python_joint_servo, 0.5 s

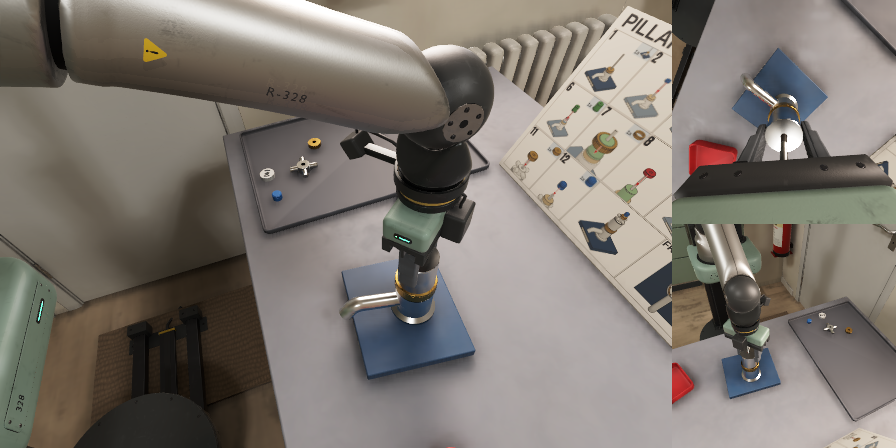R joints 9 46 8 71 -6 63 49, 674 -57 135, 0 0 -100, 77 64 0, 48. Torso joints 482. Base. Camera 527 -292 530, 13 63 -76, 95 -31 -9
arm.servo_j([0.166, 0.805, 0.131, 1.245, -0.106, 1.098, 0.850])
arm.gripper.move(0.048)
torso.move(0.482)
base.move(0.000, 0.000, 0.000)

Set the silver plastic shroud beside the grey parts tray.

arm.servo_j([0.171, 0.770, 0.142, 1.210, -0.107, 1.168, 0.849])
arm.gripper.move(0.038)
